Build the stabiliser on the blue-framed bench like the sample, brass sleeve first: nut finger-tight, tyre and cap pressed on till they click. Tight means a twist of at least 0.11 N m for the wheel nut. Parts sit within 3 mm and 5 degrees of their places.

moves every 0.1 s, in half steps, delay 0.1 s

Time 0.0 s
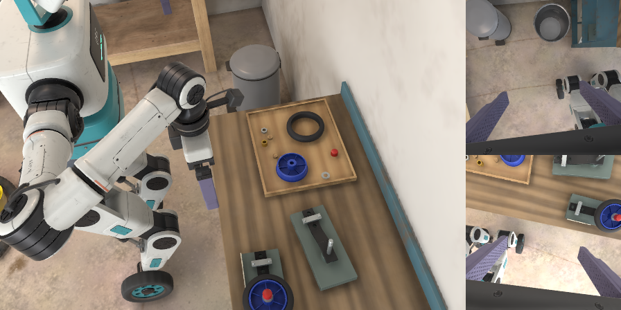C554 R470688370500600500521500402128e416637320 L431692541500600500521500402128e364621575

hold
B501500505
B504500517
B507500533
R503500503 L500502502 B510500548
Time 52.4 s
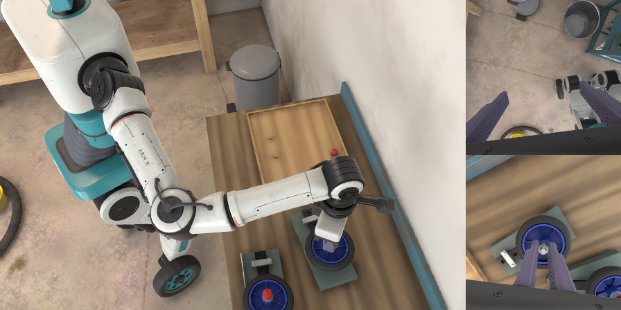C554 R534729349500600500457500410017e460674341 L400692562500600500557500418128e325621568

R500500500500604500500
R500498500500606500500e502496500
R500498500500606500500
R500498500500608500500
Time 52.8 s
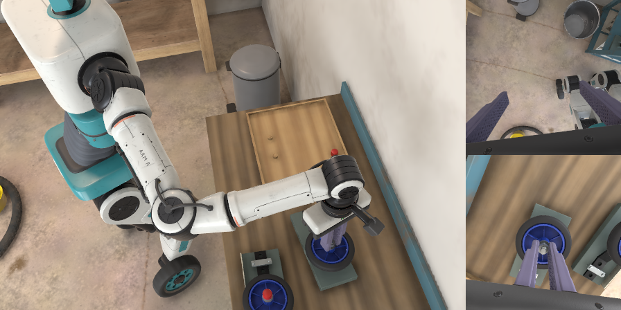C554 R534729349500600500408500460017e460675342 L400692562500600500557500418128e325621568

R500498500502608500500
R500498500502608500500
R500498500500608500500
R500498500500608500500
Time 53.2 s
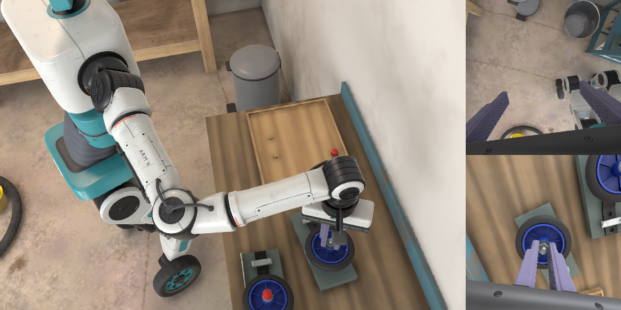C554 R534729349500600500408500539017e460675342 L400692562500600500557500418128e325621568

R500498500500606500500
R500498500500606500500
R500498500500608500500e498502500
R500498500500608500500
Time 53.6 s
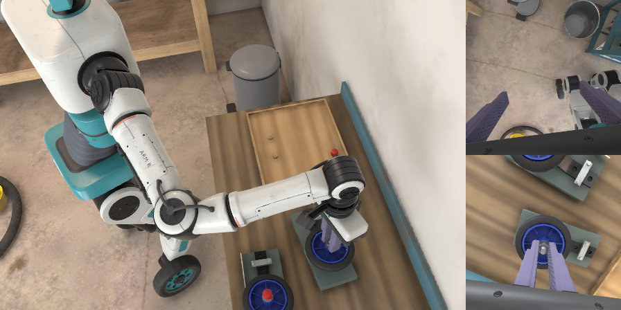C554 R534729349500600500465500593017e461677343 L400692562500600500557500418128e325621568

R500498500500608500500
R500498500500608500500
R500498500500606500500
R500498500500606500500
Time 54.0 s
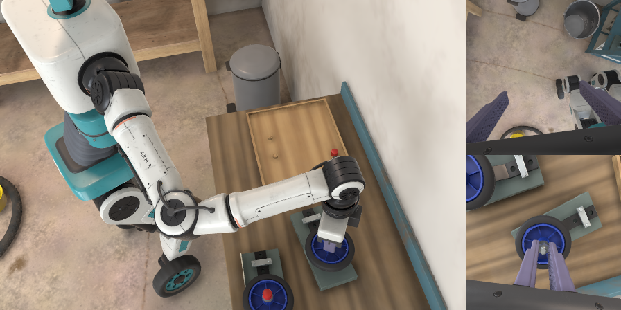C554 R534729349500600500544500590017e461678343 L400692562500600500557500418128e325621568

R500498500500608500500e500500500
R500498500500608500500
R500498500500608500500
R500498500500608500500
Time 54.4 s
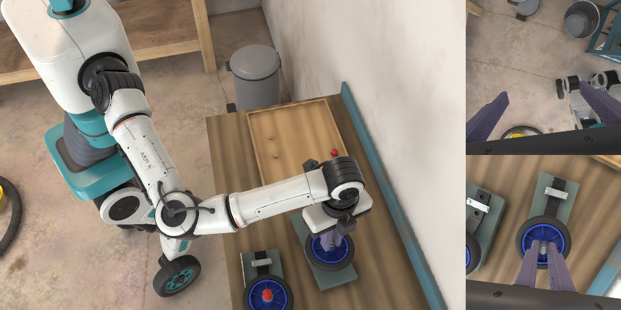C554 R534729349500600500595500530017e461679343 L400692562500600500557500418128e325621568

R500498500500606500500
R500498500500606500500
R500496500500608500500
R500496500500600500515
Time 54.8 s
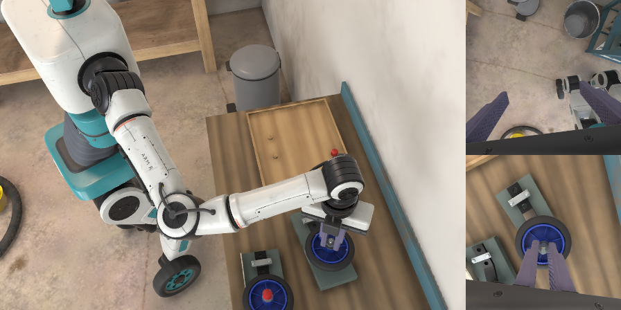C554 R534729349500600500588500452017e461681344 L400692562500600500557500418128e325621568

R500496500500562500508
R500496500500522500500
hold
hold
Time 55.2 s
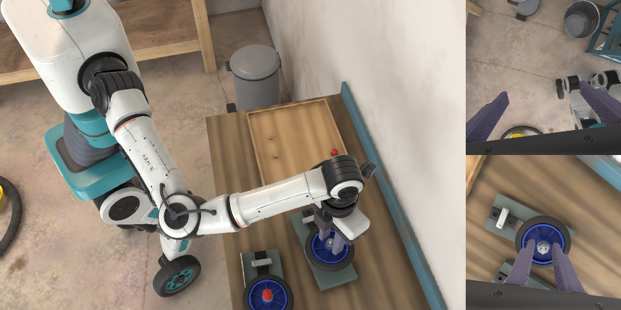C554 R534729349500600500555500417032e462682344 L400692562500600500557500418128e325621568

R500502500
hold
hold
R500500500500456500500
R500500500500410500500
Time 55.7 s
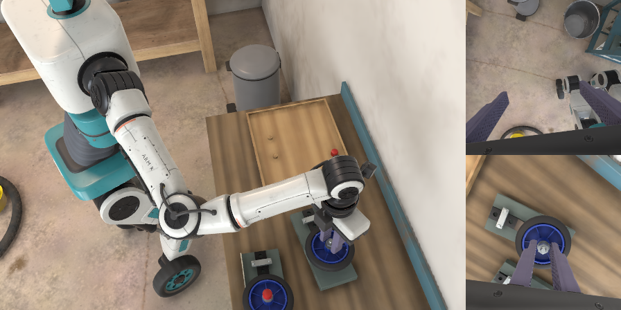C554 R534729349500600500555500417025e462682344 L400693562500600500557500418128e325621568

R500500500500394500500
R500500500500392500500
R500500500500392500500
R500500500500392500500
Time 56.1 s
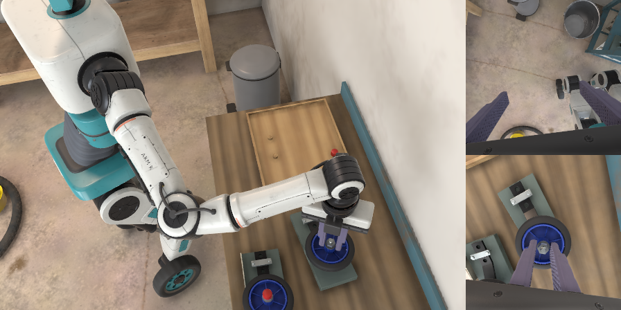C554 R534729349500600500597500476025e461680344 L400692562500600500557500418128e325621568

R500500500500392500500
R500500500500392500500
R500500500500392498500e497492495
R500500500500392498500
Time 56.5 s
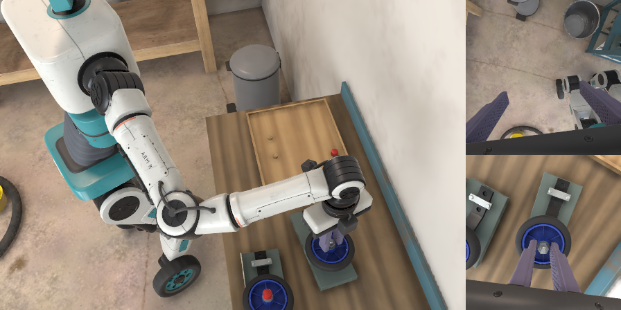C554 R534729349500600500584500554025e461679343 L400692562500600500557500418128e325621568

R500500500500392500500
R500500500500392500500
R500500500500392500500
R500500500500392500500
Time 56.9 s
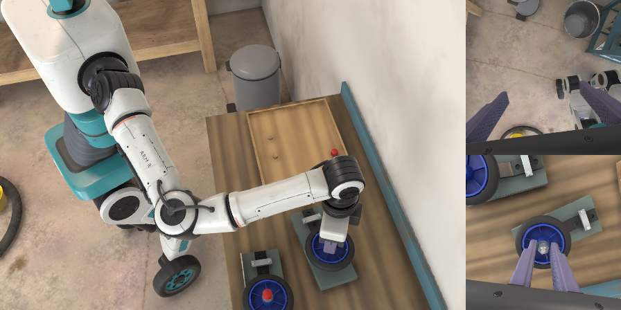C554 R534729349500600500518500598025e461677343 L400693562500600500557500418128e325621568

R500498500500394500500
R500500500500394500500
R500500500500392500500
R500500500500392500500
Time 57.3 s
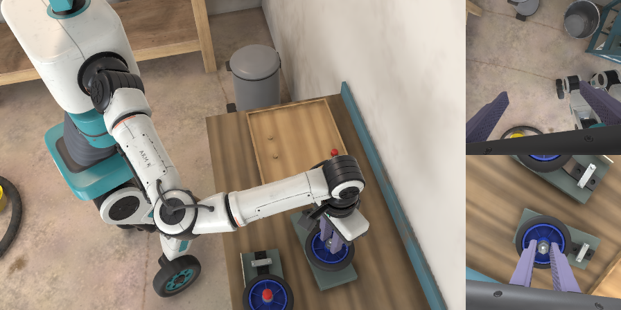C554 R534729349500600500442500581025e461676342 L400692562500600500557500418128e325621568

R500500500500392500500e495488495
R500500500500392500500
R500500500500392500500
R500500500500392500500
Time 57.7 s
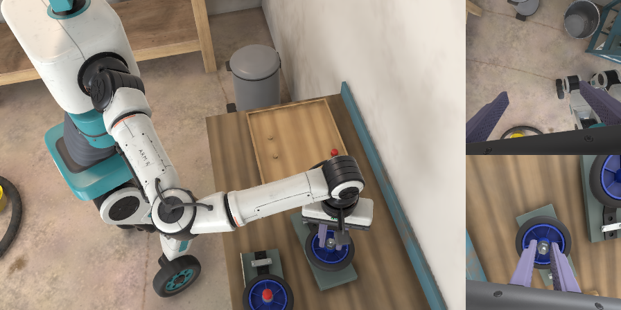C554 R534729349500600500401500513025e460674342 L400693562500600500557500418128e325621568

R500500500500392500500
R500500500500392500500
R500500500500392500500
R500500500498400500500
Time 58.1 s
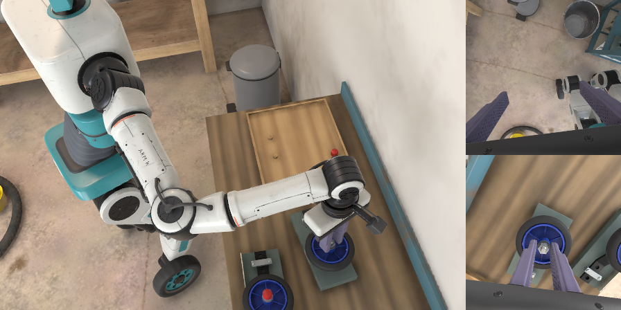C554 R534729349500600500423500437025e460674342 L400692562500600500557500418128e325621568

R500500500498438500500
R500500500500478500500
hold
R500500500500500500488
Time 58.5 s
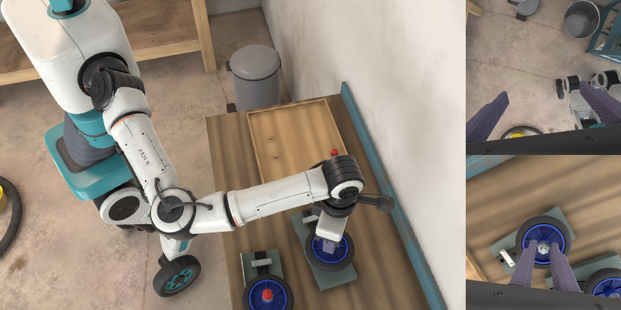C554 R534729349500600500461500408025e460674341 L400692562500600500557500418128e325621568

hold
hold
hold
R500500500500508500494
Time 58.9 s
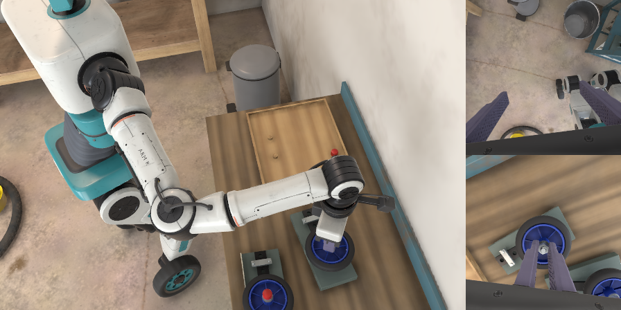C554 R534729349500600500461500408017e460674341 L400692562500600500557500418128e325621568

R500500500500546500494
R500500500500586500500
R500500500500604500500
R500500500500606500500e500498500
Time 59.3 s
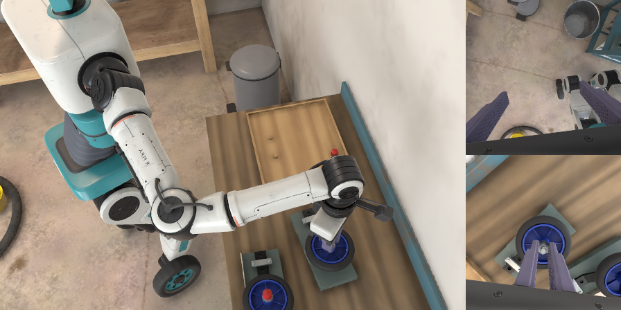C554 R534729349500600500433500426017e460675342 L400692562500600500557500418128e325621568

R500500500502606500500
R500500500502608500500
R500500500500608500500
R500500500500606500500
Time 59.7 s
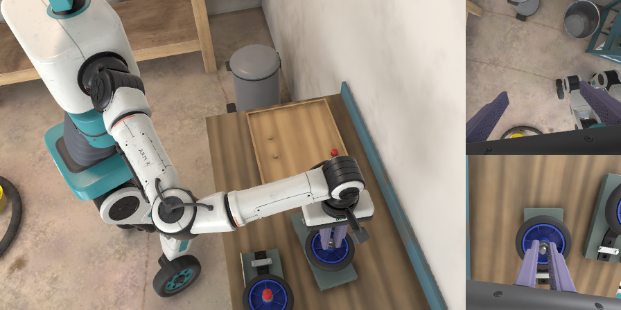C554 R534729349500600500400500497017e460675342 L400692562500600500557500418128e325621568

R500498500500606500500
R500498500500608500500
R500498500500608500500e498500500
R500498500500608500500
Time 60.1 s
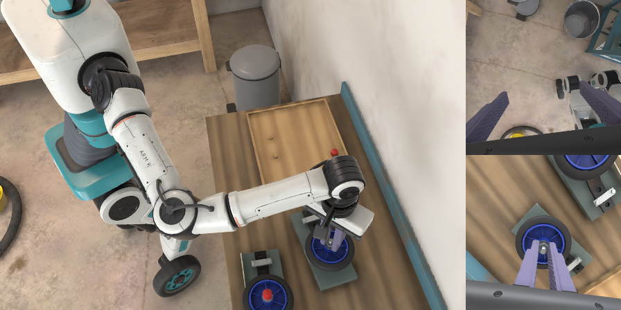C554 R534729349500600500429500570016e461676342 L400692562500600500557500418128e325621568

R500498500500606500500
R500498500500606500500
R500498500500608500500
R500498500500608500500
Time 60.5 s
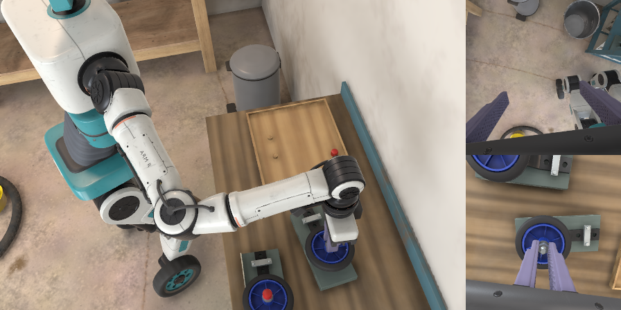C554 R534729349500600500501500600016e461677342 L400692562500600500557500418128e325621568

R500498500500608500500
R500498500500606500500
R500498500500606500500e502500500
R500498500500608500500
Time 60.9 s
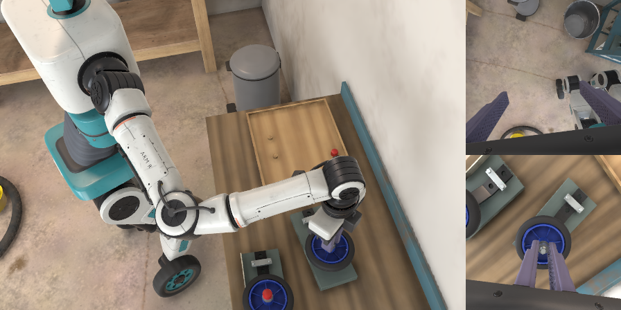C554 R534729349500600500573500568016e461678343 L400692562500600500557500418128e325621568

R500498500500608500500
R500498500500606500500
R500498500500606500500
R500498500500608500500
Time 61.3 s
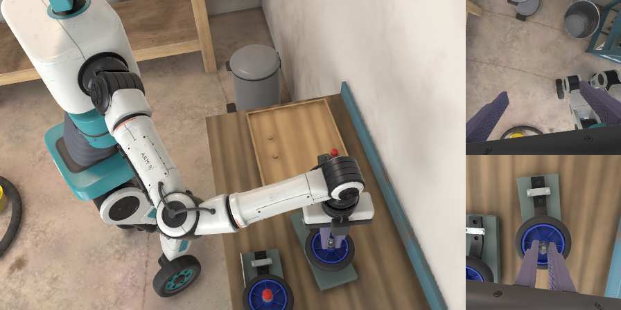C554 R534729349500600500599500484016e461680344 L400692562500600500557500418128e325621568

R500498500500608500500
R500498500500600500514
R500498500500562500509
R500498500500522500500
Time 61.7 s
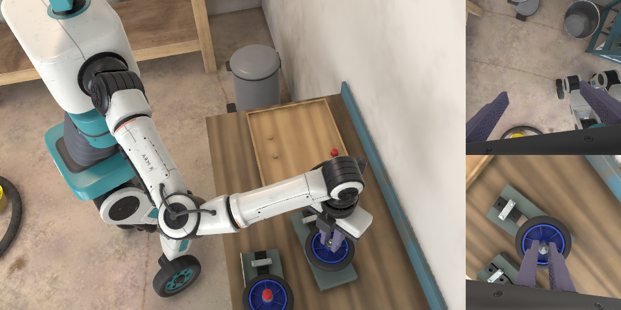C554 R534729349500600500566500425016e461682344 L400692562500600500557500418128e325621568

hold
hold
hold
hold
hold
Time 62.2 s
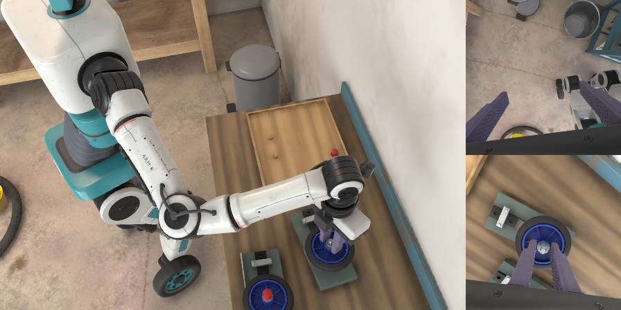C554 R534729349500600500558500419025e462682344 L400692562500600500557500418128e325621568

R500500500500454500500
R500500500500410500500
R500500500500396500500
R500500500500394500500
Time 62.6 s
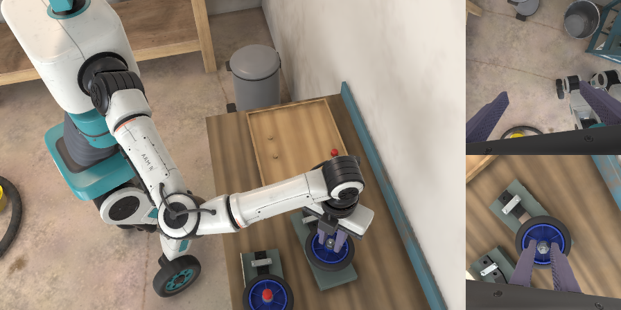C554 R534729349500600500587500450025e461681344 L400692562500600500557500418128e325621568

R500498500500392500500
R500500500500394500500e497488495
R500500500500394500500
R500500500500394498500
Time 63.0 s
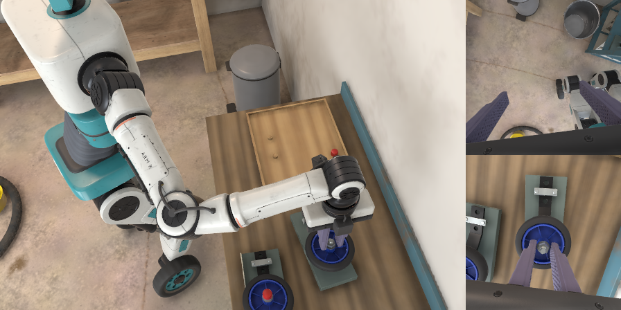C554 R534729349500600500596500528025e461679343 L400692562500600500557500418128e325621568

R500500500500394498500
R500500500500392500500
R500500500498392500500
R500500500500394500500
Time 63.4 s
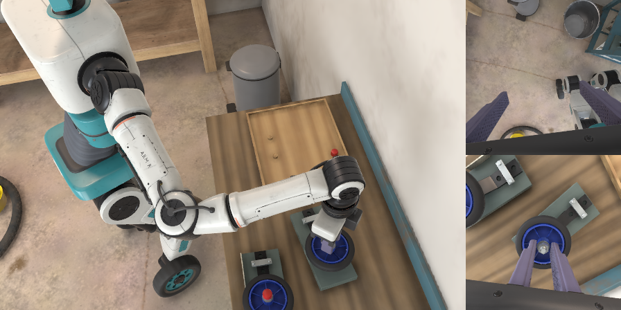C554 R534729349500600500546500589025e461678343 L400692562500600500557500418128e325621568

R500500500500394500500
R500500500500394500500
R500500500500394500500
R500500500500394500500e495488495
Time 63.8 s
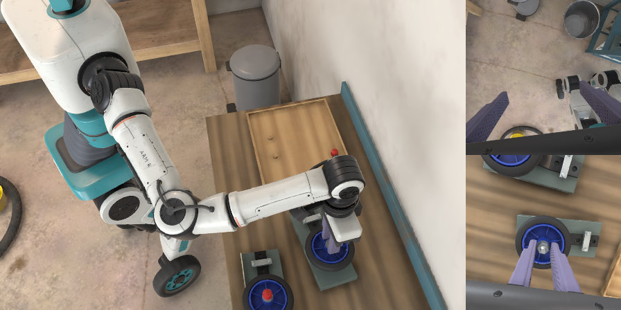C554 R534729349500600500468500595025e461677342 L400692562500600500557500418128e325621568

R500500500500394500500
R500500500500392500500
R500500500500392500500
R500500500500394500500
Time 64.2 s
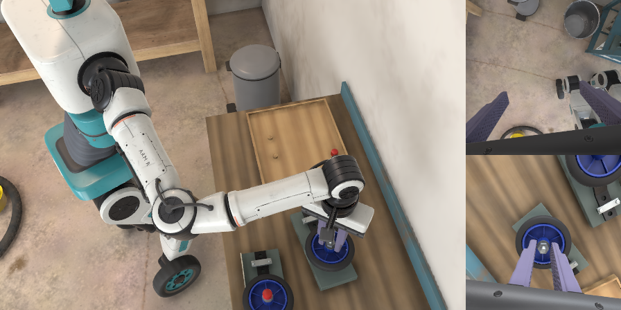C554 R534729349500600500409500542025e460675342 L400692562500600500557500418128e325621568

R500500500500394500500
R500500500500394500500
R500500500500394500500
R500500500500394500500
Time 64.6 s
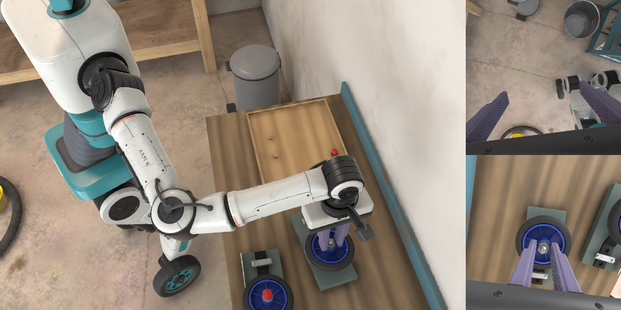C554 R534729349500600500407500464025e460675342 L400692562500600500557500418128e325621568

R500500500500394500500
R500500500500400500500
R500500500500438500500
R500500500498478500500
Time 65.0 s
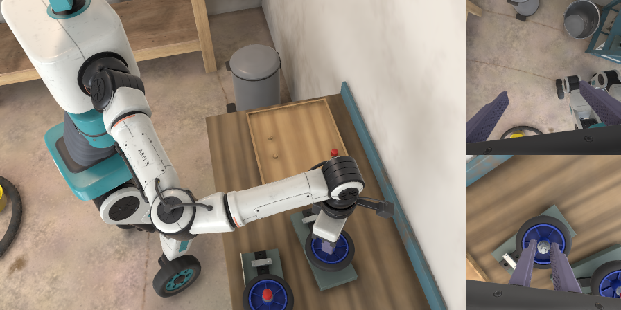C554 R534729349500600501455501411025e460674342 L400692562500600500557500418128e325621568

hold
R500500500500500502487
hold
hold
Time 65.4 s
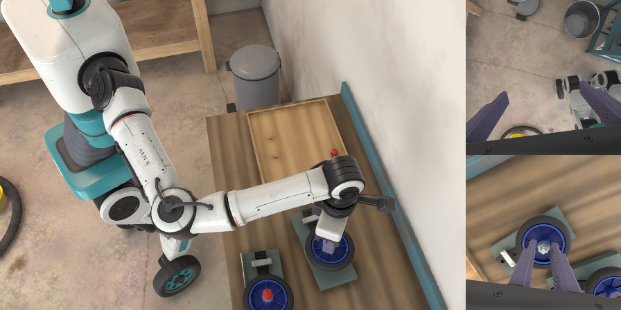C554 R534729349500600500459500409025e460674342 L400692562500600500557500418128e325621568

hold
hold
hold
R500500500500508498494
R500500500500546498500
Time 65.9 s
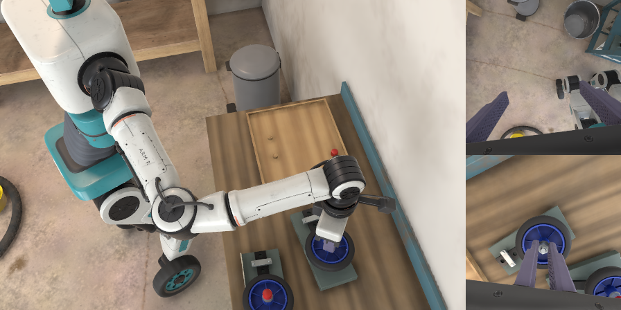C554 R534729349500600500459500409017e460674342 L400692562500600500557500418128e325621568

R500500500500584500500e502498500
R500498500500602500500
R500498500500606500500
R500498500500606500500
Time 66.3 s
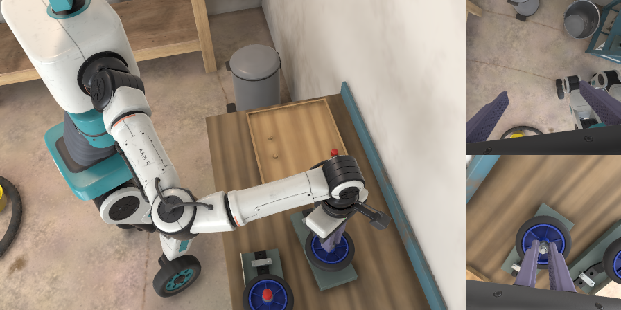C554 R534729349500600500413500451016e460675342 L400692562500600500557500418128e325621568

R500498500500606500500
R500498500500608500500e500500500
R500498500500608500500
R500498500500606500500
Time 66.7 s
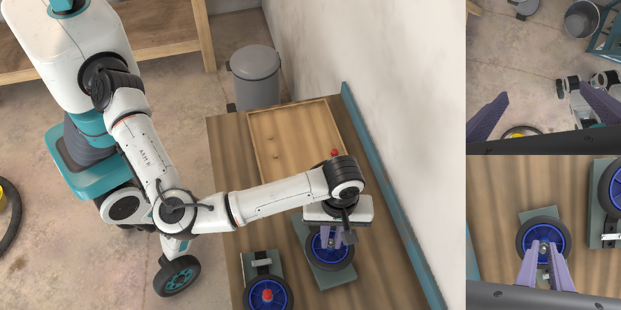C554 R534729349500600500402500519016e460675342 L400693562500600500557500418128e325621568

R500498500500606500500
R500498500500606500500
R500498500500608498500
R500498500500608498500e498504500
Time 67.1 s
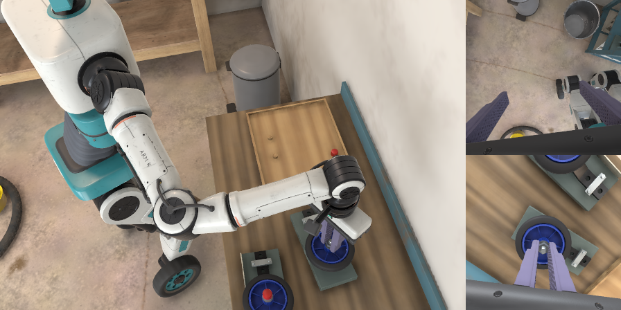C554 R534729349500600500445500584016e461676342 L400692562500600500557500418128e325621568

R500498500500606500500
R500498500500606500500
R500498500500606500500
R500498500500606500500
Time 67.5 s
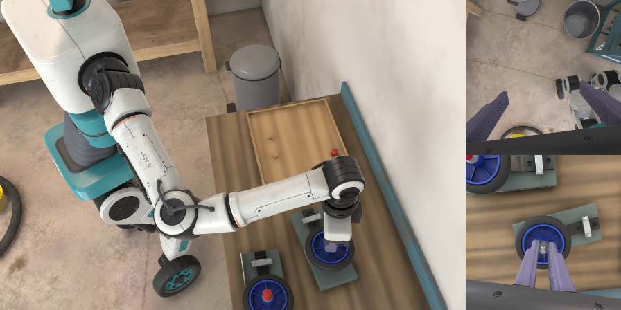C554 R534729349500600500523500597016e461677342 L400692562500600500557500418128e325621568

R500498500500608500500
R500498500500608500500
R500498500500606500500e500500500
R500498500500606500500
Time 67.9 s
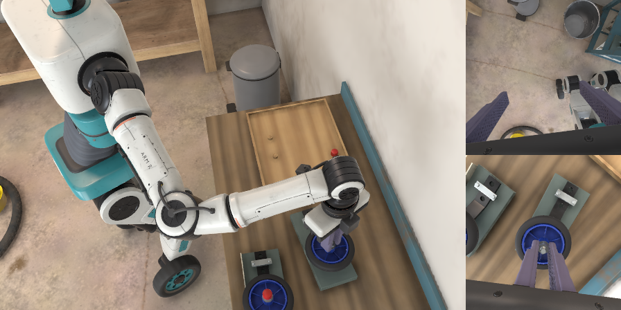C554 R534729349500600500586500551016e461679343 L400692562500600500557500418128e325621568

R500498500500606500500
R500498500500606500500
R500496500500606500500
R500496500500608500500
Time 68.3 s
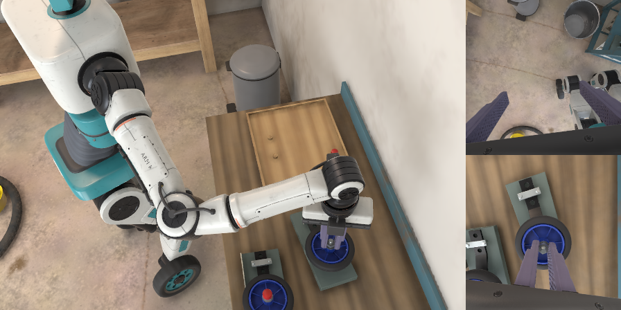C554 R534729349500600500596500474016e461680343 L400692562500600500557500418128e325621568

R500496500500600500514
R500496500500562500509
R500496500500522500500
hold
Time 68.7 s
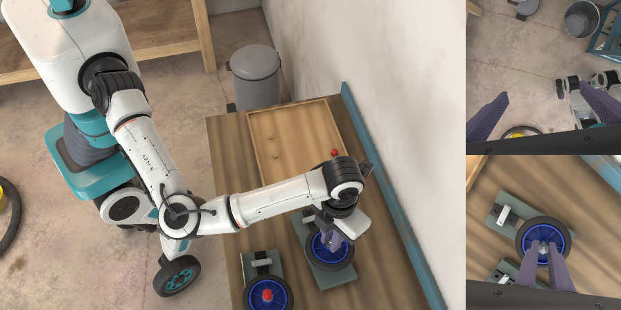C554 R534729349500600500559500419016e461682344 L400692562500600500557500418128e325621568

hold
hold
hold
hold
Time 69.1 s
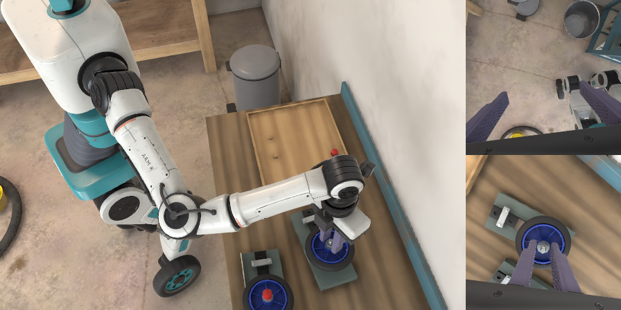C554 R534729349500600500558500419025e462682344 L400692562500600500557500418128e325621568

hold
R500502500500456500500
R500502500500410500500
R500500500500394500500
R500498500500394500500
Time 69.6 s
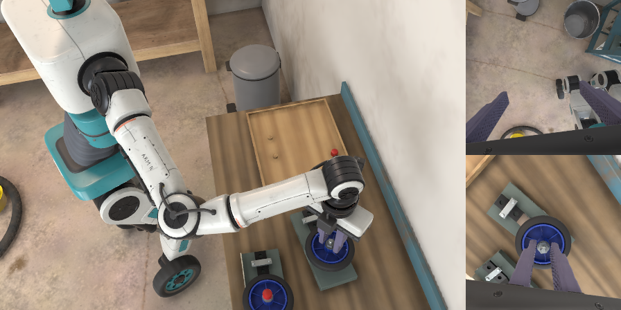C554 R534729349500600500581500442025e461681344 L400692562500600500557500418128e325621568

R500500500500394500500
R500500500500394500500
R500500500500392500500
R500500500500392500500e497488495
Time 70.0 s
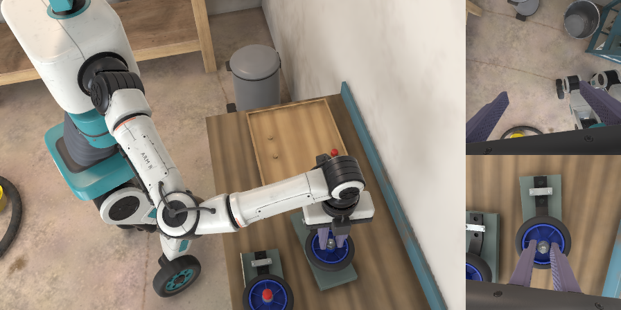C554 R534729349500600500596500528025e461679343 L400692562500600500557500418128e325621568

R500500500500394498500
R500498500500394498500
R500500500500394500500
R500500500500394500500
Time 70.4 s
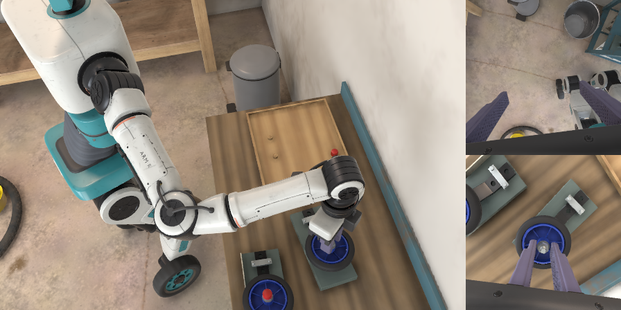C554 R534729349500600500555500584025e461678343 L400692562500600500557500418128e325621568

R500500500500394500500
R500500500500394500500
R500500500500392500500
R500500500500392500500
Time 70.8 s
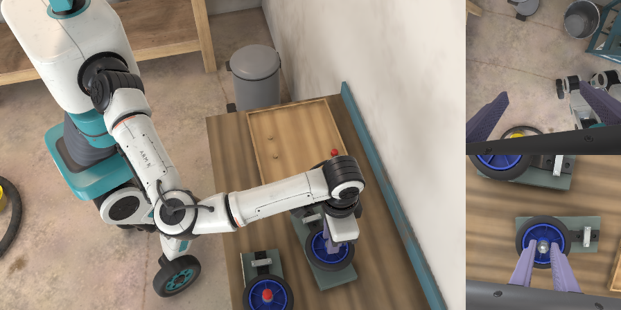C554 R534729349500600500478500598025e461676342 L400692562500600500557500418128e325621568

R500500500500394500500
R500500500500394500500
R500500500500394500500e495488495
R500500500500394500500
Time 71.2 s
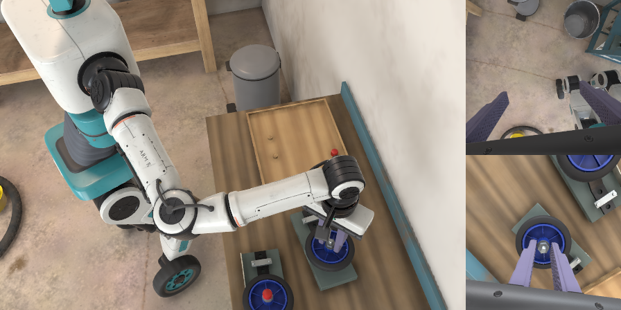C554 R534729349500600500414500552025e461676342 L400692562500600500557500418128e325621568

R500500500500394500500
R500500500500394500500
R500500500500392500500
R500500500500392500500
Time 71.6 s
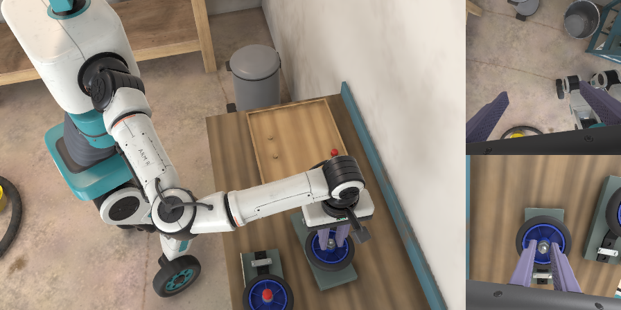C554 R534729349500600500403500474025e460674342 L400692562500600500557500418128e325621568

R500500500500394500500
R500500500500402500500
R500500500500438500500
hold
